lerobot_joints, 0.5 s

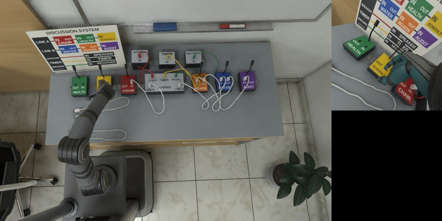R joints -7 19 -18 111 47 34 -46, 501 8 110, -18 22 -96, 98 12 -15, 15, tips 12 20 105, 13 59 105, 5 36 62. Torso joints 477. Base. Camera 113 -289 1280, 23 -2 -97, -4 -100 2
{"j1.pos": -6.7, "j2.pos": 19.4, "j3.pos": -17.6, "j4.pos": 111.1, "j5.pos": 46.8, "j6.pos": 33.8, "j7.pos": -46.4, "grip.pos": 19, "thumb_x.pos": 12.1, "thumb_y.pos": 19.8, "thumb_z.pos": 104.9, "index_x.pos": 13.0, "index_y.pos": 58.6, "index_z.pos": 105.2, "middle_x.pos": 5.1, "middle_y.pos": 36.5, "middle_z.pos": 62.4, "t1.pos": 477.4, "forward.pos": 0.0, "left.pos": 0.0, "turn_left.pos": 0.0}

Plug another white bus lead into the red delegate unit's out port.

{"j1.pos": 4.4, "j2.pos": 28.0, "j3.pos": -6.0, "j4.pos": 123.7, "j5.pos": 90.4, "j6.pos": 49.9, "j7.pos": -83.8, "grip.pos": 19, "thumb_x.pos": 12.2, "thumb_y.pos": 19.9, "thumb_z.pos": 104.9, "index_x.pos": 12.6, "index_y.pos": 58.9, "index_z.pos": 105.2, "middle_x.pos": 5.0, "middle_y.pos": 36.5, "middle_z.pos": 62.6, "t1.pos": 477.0, "forward.pos": 0.0, "left.pos": 0.1, "turn_left.pos": 0.0}
